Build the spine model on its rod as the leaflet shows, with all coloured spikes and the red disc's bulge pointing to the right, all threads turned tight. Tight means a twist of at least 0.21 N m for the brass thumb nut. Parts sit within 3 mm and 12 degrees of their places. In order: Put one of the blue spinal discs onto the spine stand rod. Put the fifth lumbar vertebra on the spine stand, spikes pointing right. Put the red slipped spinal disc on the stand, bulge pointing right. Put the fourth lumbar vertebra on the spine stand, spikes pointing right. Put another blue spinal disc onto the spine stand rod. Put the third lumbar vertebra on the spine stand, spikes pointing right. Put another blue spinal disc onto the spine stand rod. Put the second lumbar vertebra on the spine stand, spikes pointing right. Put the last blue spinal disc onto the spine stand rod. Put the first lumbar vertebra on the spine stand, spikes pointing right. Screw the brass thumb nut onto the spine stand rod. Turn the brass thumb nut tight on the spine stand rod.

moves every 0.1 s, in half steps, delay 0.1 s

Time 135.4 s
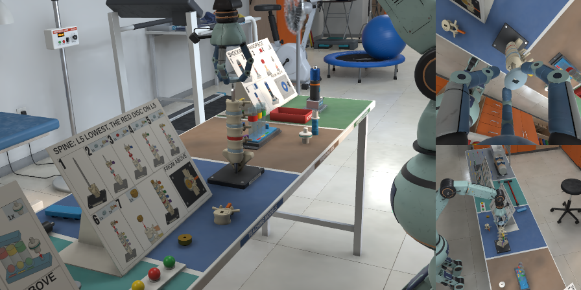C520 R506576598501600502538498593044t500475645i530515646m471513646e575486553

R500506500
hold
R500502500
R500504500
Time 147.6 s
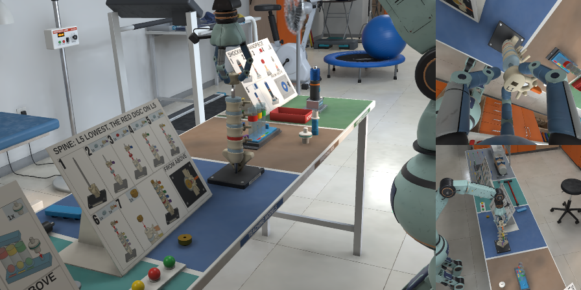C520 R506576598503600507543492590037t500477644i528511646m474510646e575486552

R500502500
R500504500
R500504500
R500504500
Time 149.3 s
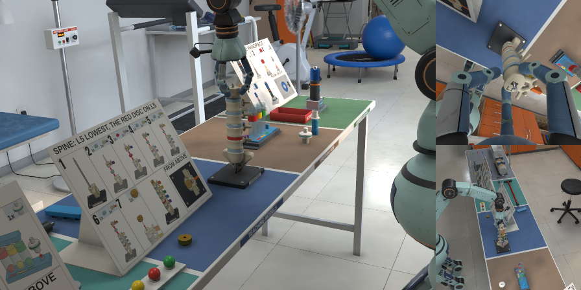C520 R506585598503600507543492590037t500477644i528511646m474510646e573488553

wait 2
R499500498501500497500
R498500494i490498497m511498497
Rt500497501i493500498m507500498
Rt500491502i499503500m499504500
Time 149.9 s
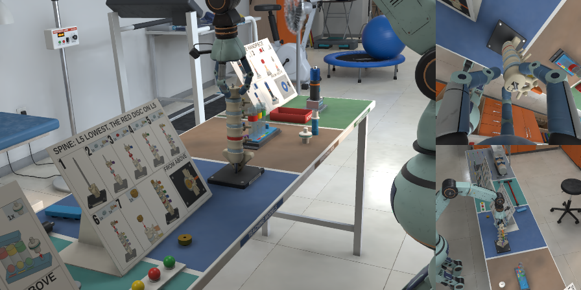C520 R506586598504600508542491590038t500477644i528512646m474511646e573488553

Rt500487503i503506501m494507501
Rt500489502i504506501m494507501
Ri504505500m495506500
Ri502502500m498502500
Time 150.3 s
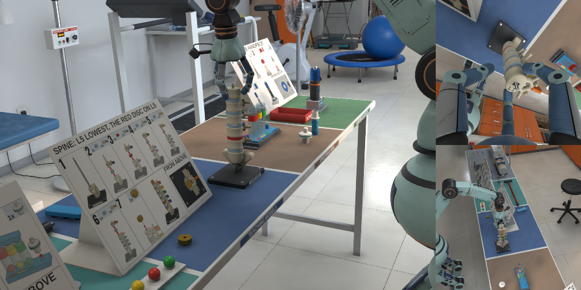C520 R506586598504600508542491590055t500464647i531518647m469517647e573488553

Ri501500500
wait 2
R496488495t500498500i502501500m498501500
R494474487
R491456480
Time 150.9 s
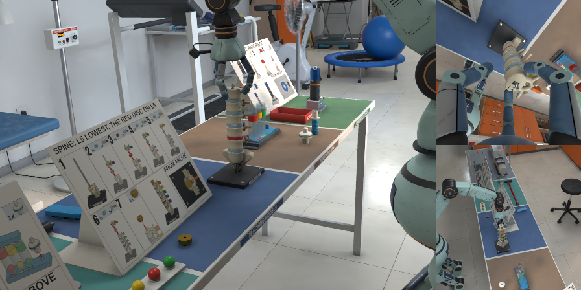C520 R505585597504600508542491590059t500463647i532519647m468519647e573488553

R487444471499498503500t500506500i496497500m505497500
R481446452500490506500t500506500i496497500m505497500
R475458433500482515500t500505500i495498500
R471480408503470530500t500502499i497499499m503498499
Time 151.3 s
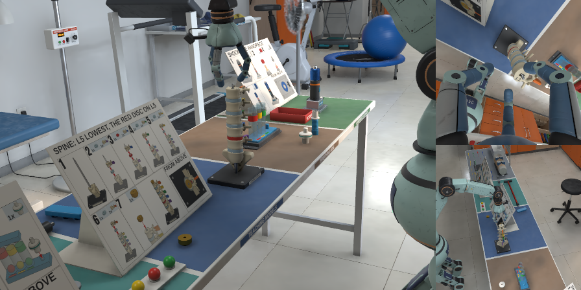C520 R502574590501600508540492591054t500466647i531518647m470518647e576484548

R469506394508462544500t500506498i493496498m507496498
R470526392512458551500t500501500i499499500m501499500
R471538400516456550500t500499501
R472546406521456541500
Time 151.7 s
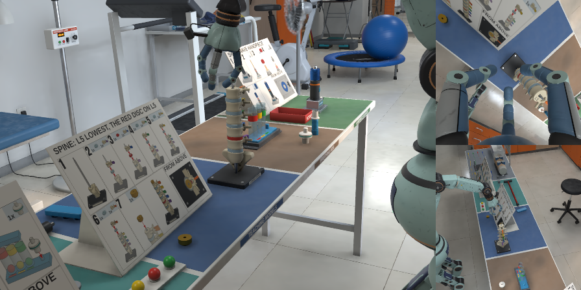C520 R495574569470595510516494599043t500471646i526515646m475515646e588476538

R474550412525456534500
R478544425521464521500
R480538437517470507500
R483538445515474500500
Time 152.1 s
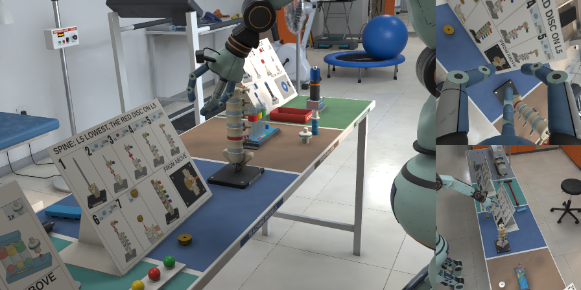C520 R488583550445583512489478597047t500468647i528516646m473515647e589475534

R484538449514476498500
R483544445517472495500
R479548440520468491500
R478548444517468488500
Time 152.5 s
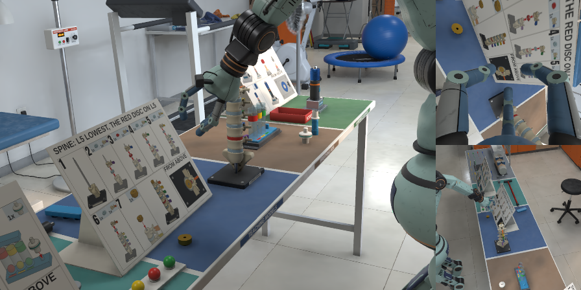C520 R484592538444582511469467589047t500468647i528516646m473515647e581479532

R480546450514472483500
R485542459510476478500
R485542461507476475500
R485546459506476471500
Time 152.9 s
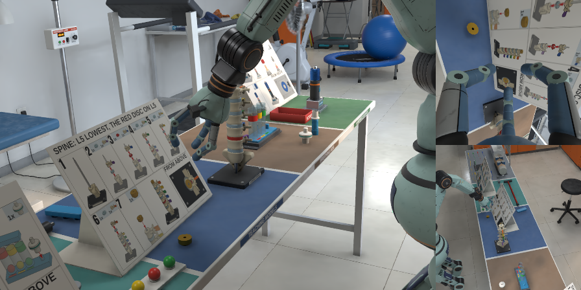C520 R480602527453588510447463576047t500468647i528516646m473515647e570485528

R484554455504472465500
R479574448501466456500
R476590443498462453500
R477602448496464459500
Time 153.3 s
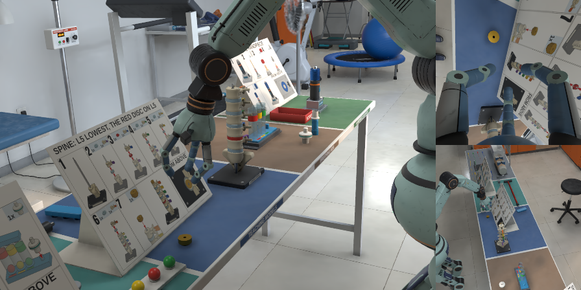C520 R477615517476597505424478561047t500468647i528516646m473515647e556496524

R484606461494468468500
R493586477496480482500
R497556490499492496500
R501528497
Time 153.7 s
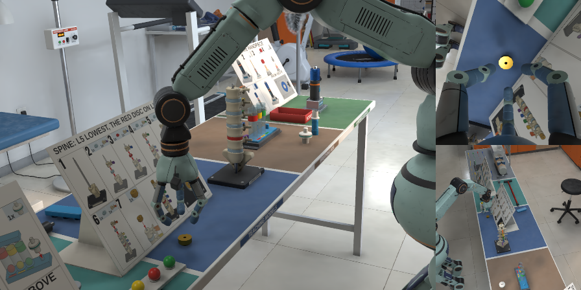C520 R474636508500600500410500543047t500468647i528516646m473515647e540517520

hold
R500500500500500500500
hold
hold
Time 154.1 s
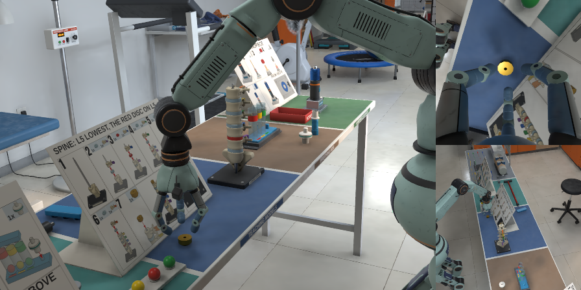C520 R474640508500600500409500542047t500468647i528516646m473515647e539520520

R502506499
R506514498
R508516498
R508516498
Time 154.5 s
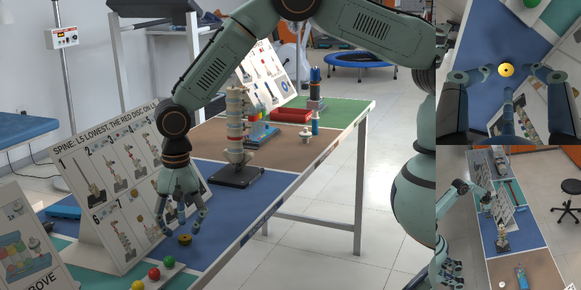C520 R475641507500600500409500542047t500468647i528516646m473515647e539520519

R504520499
R502524499
R500522500
R500516500t500507500i495497500m505497500
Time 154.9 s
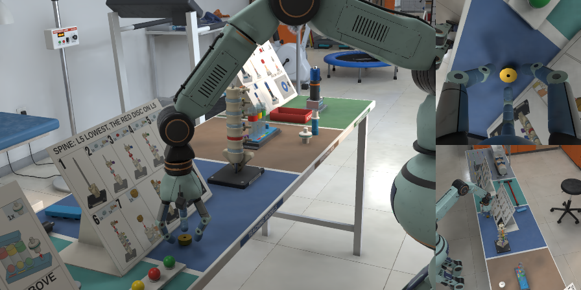C520 R476645507500600500409500542047t500468647i528516646m473515647e538523519

R500508500t500513500i490494500m510494500
R500504500t500513500i490494500m510494500
Rt500512500i490494500m511494500
Rt500502499i499500499m502499499
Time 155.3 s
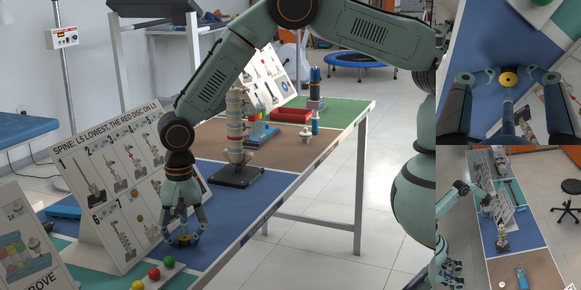C520 R476648507500600500409500542029t500479647i520512647m480511647e537524519

Rt500504497i496498497m506497496
Rt500507495i492496495m509495494
Rt500507497m508495496
Ri493496497
